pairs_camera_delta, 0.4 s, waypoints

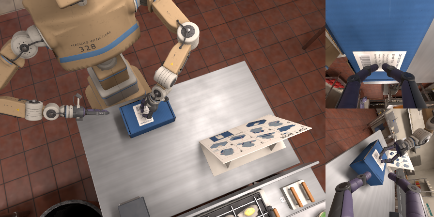R -279 18 1165, 93 2 36, 36 10 -93, 39, tips 0 -29 146, 0 27 147. L -98 20 1220, -40 44 80, 38 88 -29, 7, tips 0 13 147, 0 -10 146. Base. Camera 2081, 1 -32 -95

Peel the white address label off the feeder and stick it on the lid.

R: position x=-2 y=+1 z=-1 rotation rx=+0.1 ry=+0.0 rz=-0.4 grip=+1 thumb thumb_x=+0 thumb_y=+0 thumb_z=+0 index index_x=+0 index_y=+0 index_z=+0 | L: position x=+0 y=+2 z=+3 rotation rx=+0.1 ry=-0.1 rz=+0.2 grip=-5 thumb thumb_x=+0 thumb_y=-3 thumb_z=-2 index index_x=+0 index_y=+4 index_z=-2 | base forward=+0 left=+0 turn_left=+0.0
